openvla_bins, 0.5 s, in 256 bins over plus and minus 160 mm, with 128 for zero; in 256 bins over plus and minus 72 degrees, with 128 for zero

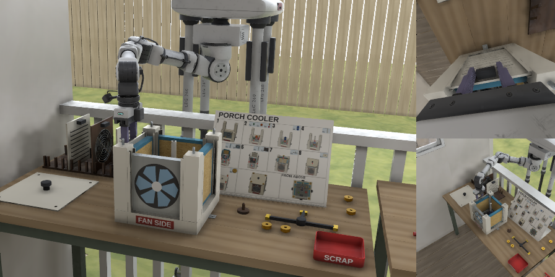R -248 13 1482, -3 96 29, 27 -27 92, 47. Base. Camera 658, 3 -96 -29

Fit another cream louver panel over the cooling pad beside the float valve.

98 72 159 128 128 128 126 128 128 128
